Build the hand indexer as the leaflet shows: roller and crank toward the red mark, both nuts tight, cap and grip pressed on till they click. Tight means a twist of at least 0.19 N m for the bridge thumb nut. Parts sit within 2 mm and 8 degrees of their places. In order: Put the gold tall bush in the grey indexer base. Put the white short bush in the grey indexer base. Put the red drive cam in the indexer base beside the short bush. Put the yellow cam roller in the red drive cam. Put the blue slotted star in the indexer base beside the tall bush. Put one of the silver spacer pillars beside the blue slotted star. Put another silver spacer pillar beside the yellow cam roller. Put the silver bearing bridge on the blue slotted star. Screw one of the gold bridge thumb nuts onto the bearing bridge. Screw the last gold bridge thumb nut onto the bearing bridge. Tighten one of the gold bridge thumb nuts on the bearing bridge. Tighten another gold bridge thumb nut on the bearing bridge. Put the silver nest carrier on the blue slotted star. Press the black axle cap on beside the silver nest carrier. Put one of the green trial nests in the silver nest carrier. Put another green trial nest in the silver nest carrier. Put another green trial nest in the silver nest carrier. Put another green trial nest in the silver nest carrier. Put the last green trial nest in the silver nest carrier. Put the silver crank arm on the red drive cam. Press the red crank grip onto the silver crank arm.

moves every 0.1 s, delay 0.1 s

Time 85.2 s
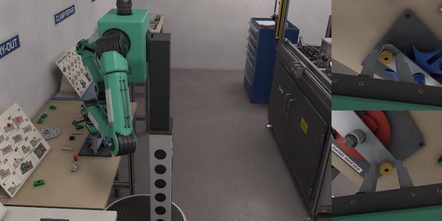C525 R409732714500600498406501533035e371642791 L405732651501600500438501578035e458683575

R501499500500469500500 L502500500500469501500
R500499500501489500500 L501500500500489501500
R500500500
hold
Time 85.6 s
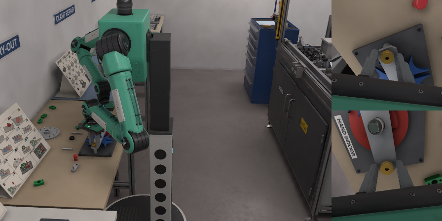C525 R409732714500600499400500506035e366638787 L405732651501600500418500557035e465683580

R502500500500501500465 L501499500500501500465
R502499500
hold
hold
